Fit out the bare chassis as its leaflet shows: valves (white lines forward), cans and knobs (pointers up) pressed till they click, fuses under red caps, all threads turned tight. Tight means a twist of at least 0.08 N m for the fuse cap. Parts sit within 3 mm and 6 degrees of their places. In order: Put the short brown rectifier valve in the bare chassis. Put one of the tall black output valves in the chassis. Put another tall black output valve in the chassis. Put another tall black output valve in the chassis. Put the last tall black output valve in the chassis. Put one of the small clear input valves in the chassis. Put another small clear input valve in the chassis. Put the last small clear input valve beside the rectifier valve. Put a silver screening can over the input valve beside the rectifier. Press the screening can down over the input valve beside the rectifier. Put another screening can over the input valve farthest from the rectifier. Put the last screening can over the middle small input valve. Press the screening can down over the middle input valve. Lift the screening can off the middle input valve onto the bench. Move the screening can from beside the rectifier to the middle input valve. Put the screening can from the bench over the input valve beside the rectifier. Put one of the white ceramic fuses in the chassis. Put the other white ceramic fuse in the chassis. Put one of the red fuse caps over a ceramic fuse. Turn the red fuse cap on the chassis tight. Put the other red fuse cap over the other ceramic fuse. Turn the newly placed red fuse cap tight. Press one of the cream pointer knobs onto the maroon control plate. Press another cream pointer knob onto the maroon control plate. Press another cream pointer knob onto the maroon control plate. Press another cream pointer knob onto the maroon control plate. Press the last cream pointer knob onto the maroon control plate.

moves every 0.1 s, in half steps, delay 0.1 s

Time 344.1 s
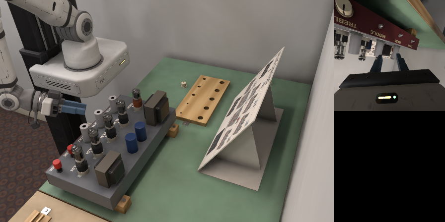C539 R426661467591537517469536588040e380549477

R583462566464424517500
R585466563463424513500
R586470560463424509500
R588476556464426506500
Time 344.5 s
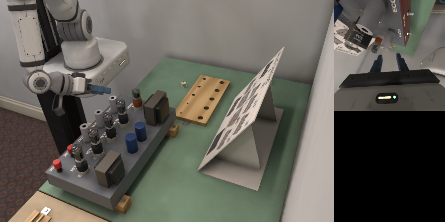C539 R444654481567555549426549546040e404537489

R590480551466430502500
R592486547468434498500
R595490545471438494500
R599496543474444492500
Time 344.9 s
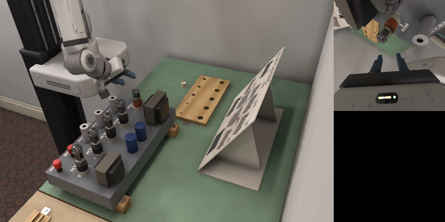C539 R463651491539569561416554493040e421532501

R601500539476448491500
R602506536479452489500
R604510535481456488500
R604516535484460489500
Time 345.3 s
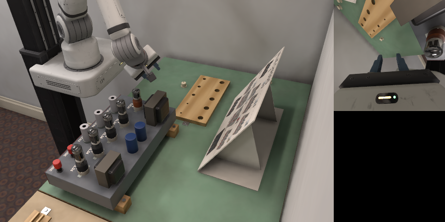C539 R487652500520578559432555451040e434533507

R604520535484462489500
R603524533485464488500
R603524533484464486500
R603526533484464486500
